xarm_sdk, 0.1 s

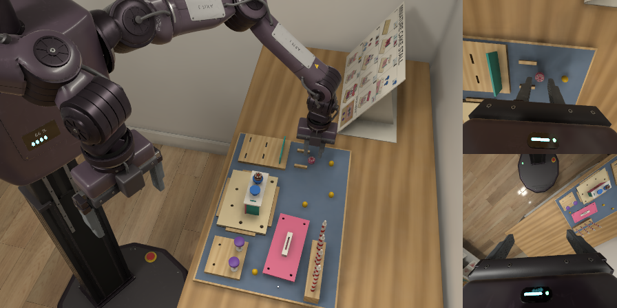R 377 -15 520, 0 0 -100, 0 100 0, 110. L 319 625 57, 0 0 -100, 86 50 0, 32. Base. Camera 782 -181 1114, -46 45 -76, 72 70 -2
right.set_servo_cartesian([376.9, -14.7, 519.6, -179.9, -0.1, -180.0])
right.set_gripper_position(850)
left.set_servo_cartesian([319.4, 624.9, 56.9, -179.9, 0.2, 120.3])
left.set_gripper_position(250)
base.move(0.0, 0.0, 0.0)

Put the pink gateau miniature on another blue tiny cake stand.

right.set_servo_cartesian([376.4, -14.6, 519.6, -179.9, -0.1, -180.0])
left.set_servo_cartesian([318.7, 624.1, 53.7, -180.1, 0.1, 120.3])
base.move(0.1, 0.0, 0.0)
